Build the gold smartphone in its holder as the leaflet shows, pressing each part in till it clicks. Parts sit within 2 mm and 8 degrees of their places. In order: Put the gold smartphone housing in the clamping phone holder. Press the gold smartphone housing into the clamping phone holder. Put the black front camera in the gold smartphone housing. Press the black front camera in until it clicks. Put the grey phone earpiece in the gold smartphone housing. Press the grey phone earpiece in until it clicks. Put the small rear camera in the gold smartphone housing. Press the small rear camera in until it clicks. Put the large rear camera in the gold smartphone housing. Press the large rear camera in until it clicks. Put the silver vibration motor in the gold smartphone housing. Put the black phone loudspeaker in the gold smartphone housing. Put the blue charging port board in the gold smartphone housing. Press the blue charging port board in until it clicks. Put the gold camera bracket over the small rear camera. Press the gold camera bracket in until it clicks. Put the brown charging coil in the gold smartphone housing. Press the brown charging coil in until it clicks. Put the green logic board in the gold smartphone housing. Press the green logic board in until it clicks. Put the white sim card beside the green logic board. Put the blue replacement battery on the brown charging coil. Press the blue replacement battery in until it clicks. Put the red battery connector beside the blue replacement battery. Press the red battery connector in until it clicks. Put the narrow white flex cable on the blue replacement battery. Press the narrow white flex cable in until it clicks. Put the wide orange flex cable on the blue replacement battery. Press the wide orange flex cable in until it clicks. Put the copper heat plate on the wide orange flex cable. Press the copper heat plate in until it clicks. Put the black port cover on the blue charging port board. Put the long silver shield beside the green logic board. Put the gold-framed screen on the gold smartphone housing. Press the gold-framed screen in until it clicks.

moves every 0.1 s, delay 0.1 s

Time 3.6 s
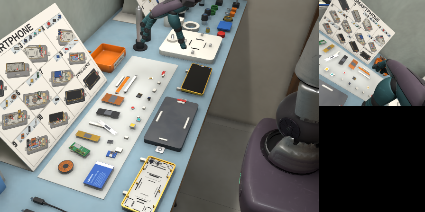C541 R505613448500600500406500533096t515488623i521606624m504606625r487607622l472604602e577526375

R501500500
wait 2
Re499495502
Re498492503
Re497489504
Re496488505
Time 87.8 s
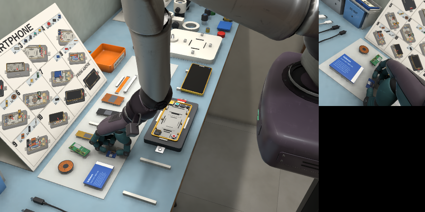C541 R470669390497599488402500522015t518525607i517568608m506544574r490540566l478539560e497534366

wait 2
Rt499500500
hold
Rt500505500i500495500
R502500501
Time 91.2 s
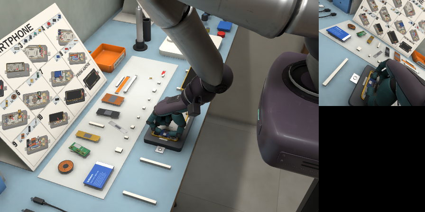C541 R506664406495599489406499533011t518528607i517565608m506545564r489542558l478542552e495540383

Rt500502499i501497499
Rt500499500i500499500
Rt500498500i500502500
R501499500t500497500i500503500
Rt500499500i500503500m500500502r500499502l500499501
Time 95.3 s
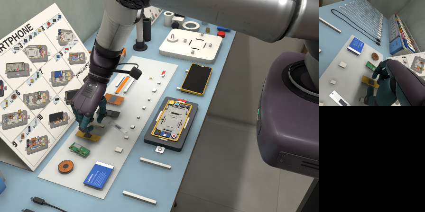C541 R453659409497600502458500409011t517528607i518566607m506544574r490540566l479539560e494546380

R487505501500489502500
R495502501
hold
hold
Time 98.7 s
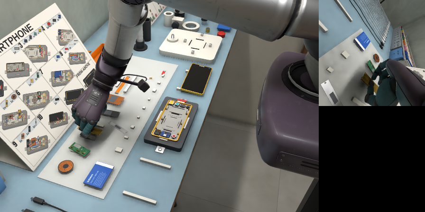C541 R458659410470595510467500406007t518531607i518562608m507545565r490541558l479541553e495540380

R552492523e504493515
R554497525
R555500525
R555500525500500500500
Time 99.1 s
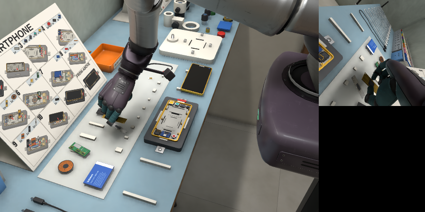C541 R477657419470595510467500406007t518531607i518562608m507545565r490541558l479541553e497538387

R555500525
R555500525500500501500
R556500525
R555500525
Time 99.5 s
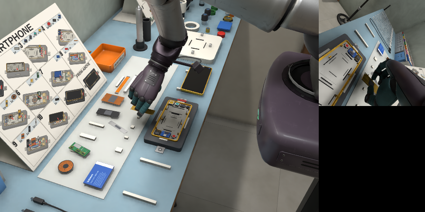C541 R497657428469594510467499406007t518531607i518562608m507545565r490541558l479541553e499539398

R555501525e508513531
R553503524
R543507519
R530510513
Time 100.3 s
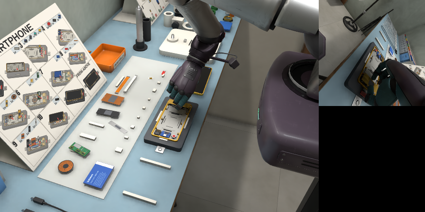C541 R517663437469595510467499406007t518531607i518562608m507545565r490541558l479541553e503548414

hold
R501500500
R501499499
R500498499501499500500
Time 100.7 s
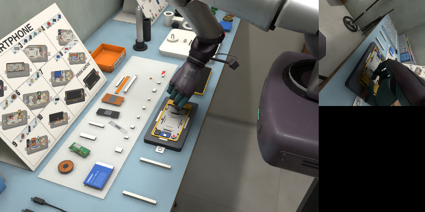C541 R517663437469595510467499406007t518531607i518562608m507545565r490541558l479541553e503548414

hold
R500500499
Rt500504498r500501500
R501502500t500502499i501497498
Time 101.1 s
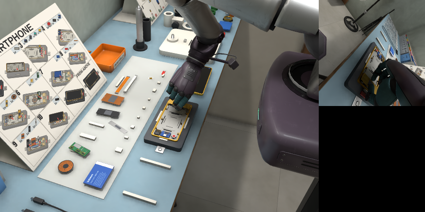C541 R517663437469594510468500405002t518535605i518559607m507545565r490542558l479541553e503548413

R501502500
Rt500501500
Ri500497499
hold
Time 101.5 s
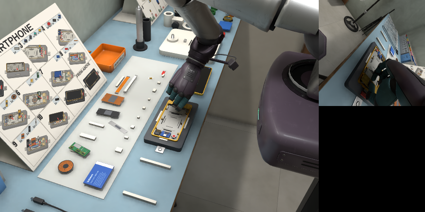C541 R517663437469594510468500405000t518536604i519559607m507545565r490542558l479541553e503548413

Rt500501500
hold
Rt500500501i500497500
Ri500498500m500499501
Rt500499501r500500501l500500501
Rt500497501i500500499m500499503r500500502
R501500501t500494502i499505500m500500506r500500504l501499504
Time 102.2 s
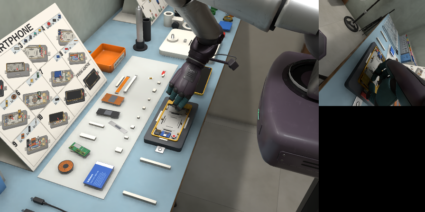C541 R517663437469594510468500405000t517537604i518559607m507544566r490542559l478541553e503548413

Rt500492501i499507500m500500504r500499503l500500504
R501499500t500491503i499506501r500499503l500499505
R501496500t500492502m500500502r500500502l500498503
R501494500499500500500t500494502m500500504r500500502l501499502
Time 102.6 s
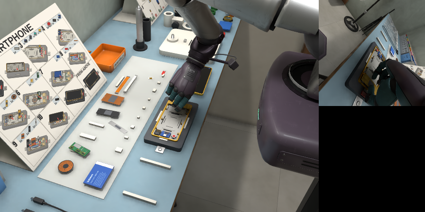C541 R517663437469594510468500405009t517530606i517565608m507544570r490541563l478540558e503548413

R500494502498500494500i500501500r500500502
R500496504498500488500t500501500r500500502
R499498506497500484500r500500502
R500499506497501483500r500499501
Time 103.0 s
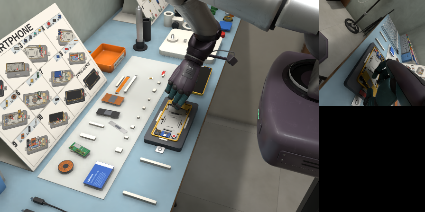C541 R517661438478597508468501405014t517526607i517566608m507544574r490541565l479539559e501547410

R500499507497501482500r500499501
R500500506497500482500
R500500506497500482500t500501500
R500501505497500483500
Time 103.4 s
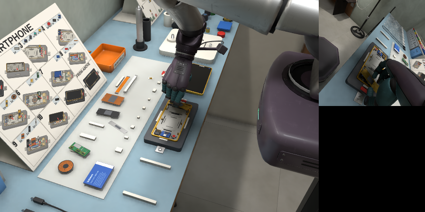C541 R518662440500600504468504405013t517527607i517566608m507544574r490540566l479539559e499551405

R501503504498500489500
R501505502499500495500
R501505500
R501504499
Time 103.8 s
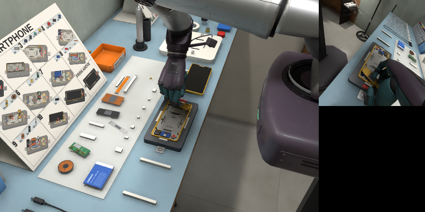C541 R518663442513599502469506405012t517528607i517566608m507544574r490540566l479539559e498554404

hold
R501501500
R501494500
R501488500
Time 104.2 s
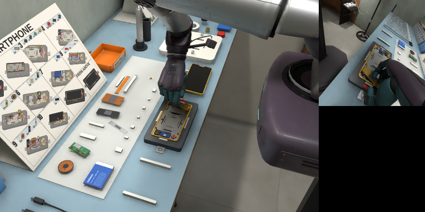C541 R518663442513599502468506405012t517528607i517566608m507544574r490540566l479539559e498554404

R501488500
hold
hold
hold
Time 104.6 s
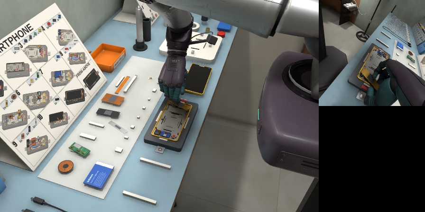C541 R518660442513599502468506405012t517528607i517566608m507544574r490540566l479539559e498552404

R501498500
R501497500
R501497499
hold
hold
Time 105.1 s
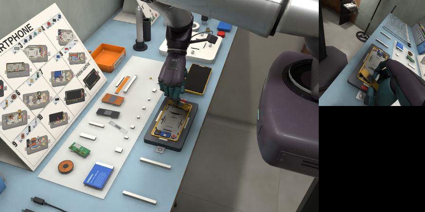C541 R518659441513599502469506405012t517528607i517566608m507544574r490540566l479539559e498551403

hold
R500499496498510500500i500499500
R499500493496520500500t500503499i500497499m500500499r500500499l500500499
R499501491495525500500t500500499i500499500m499500500r500501500l500499500e505498511
R499502491495522500500t500502499i500498499m500500499r500500499l500500499e504500509
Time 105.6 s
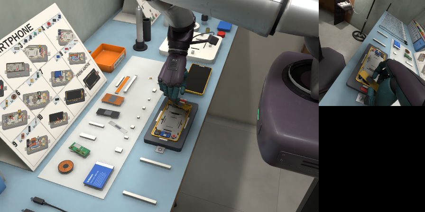C541 R518659439513599496451503413010t517529606i518565607m506544574r490540566l479539559e499550406

R500501494496515500500t500500501i500500501m500500501r500500501l500500501
hold
R501500499
hold
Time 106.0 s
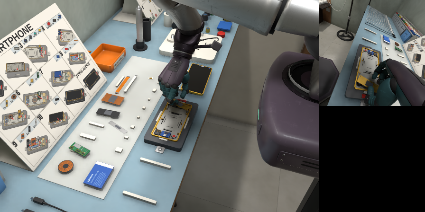C541 R518660438513599491440500420010t517529607i518565608m506544574r490540566l479539560e500550408

Rt500500499i500500499
hold
R500501499
R500504499
R500508499
R501510500
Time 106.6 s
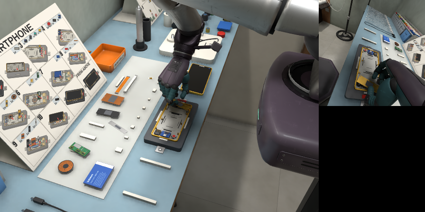C541 R517661437513599491440500420010t517529606i518565607m506544574r490540567l479539560e500551408

R501508500
hold
hold
hold
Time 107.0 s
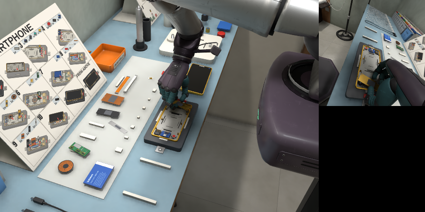C541 R517663437512599491440500420010t517529606i518565607m506544574r490540567l479539560e500553409

Rt500505500i500495500
hold
hold
Rt500500499i500499499r500500499l500500499
Rt501502498i501497498m500500497r500500497l500500498
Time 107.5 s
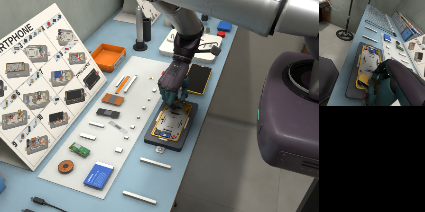C541 R517663437512599491440500420006t517532607i518562608m506544574r490540567l479539560e500553409

Rl501500497
Rt501504499i501496499m500500497r500500497
R501497500t500504499m500500497r500500497l501501497
R501495500m500500497r500500497
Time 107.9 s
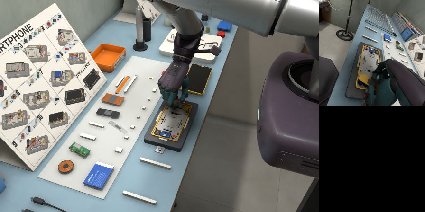C541 R517663438512599491440500420005t518532606i518561608m506544570r490540562l479539556e500553409

R501493500i500496498m500500497r500500497l500500498
R501492499m500500497r500500497l500500498
R501494499
Rm500500497r500501498l500501498
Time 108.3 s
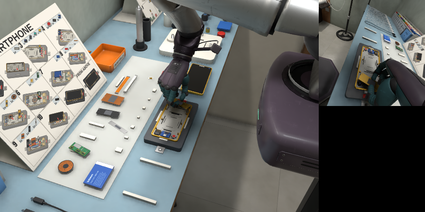C541 R517661437512599491440500420004t518533606i518560608m506544567r490540559l479540554e500551408

R501499500
hold
Rt500503499m500501499r499501499
R501499500500499501500
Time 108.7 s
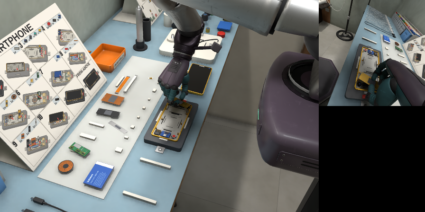C541 R517661437512599491440500420002t518534606i518559607m506544565r490541558l479541552e500551408

R501494500501495501500
R501490499502490502500
R500493499502482504500i500497499r500501500
R500500499502477506500
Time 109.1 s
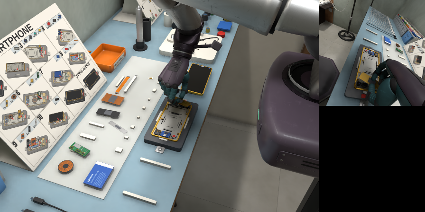C541 R518659438511599493447500415001t518535605i518559607m506545564r490542557l478541552e499549406

R501507500502479505500t500502499
R501511500501485504500t500502500m500500501
R501512500501492502500t500501500i500498500r500500501l500500501
R501511500i500499500m500499503r500499502
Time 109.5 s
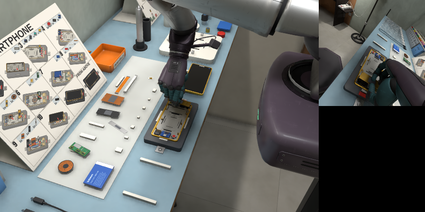C541 R517661438506600497468499405000t518536605i519557607m506545564r490542558l478541552e499552405

R501507500500499500500m500499503r500499503l501499502
Rm500499504r500499503l501499503
Rt500499500m500500503
Rt500499501i500500501m500500503r500500502l500500502
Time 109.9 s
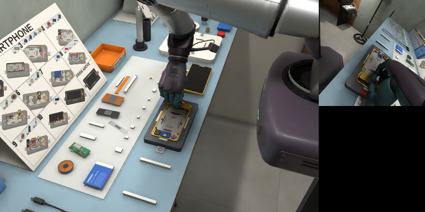C541 R517664438506600497470499405000t518537605i519557607m507543568r490541561l479540555e499554406

Rr500500502l500500502
Ri500502501m500500502
R501498499m500500502r500499502
R501496499l500500501
Rt500499500i499502500m500500502r500500502l500500502
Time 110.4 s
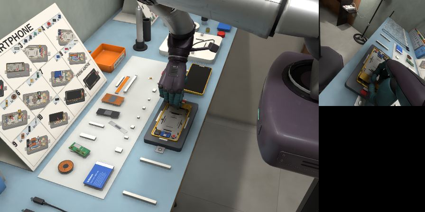C541 R517663438506600497470499405000t518536606i519558608m507543572r490540564l479540557e499553406

R501497500m500500502r500500502
R501500500
hold
hold
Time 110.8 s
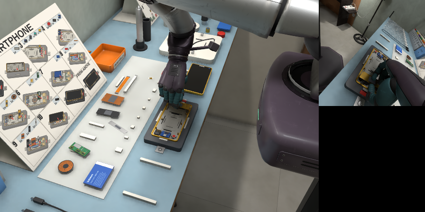C541 R517663438506600497470499405002t518535606i518560608m507543574r490540566l478540559e499553406

hold
Ri500500501
hold
hold
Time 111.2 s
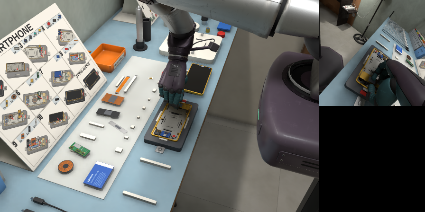C541 R517663438506600497470499405002t518534606i518560608m507543574r490540566l478540559e499553406

R501499500500500499500
R502499503499501497500
R502499505499501495500
R502500504499501496500
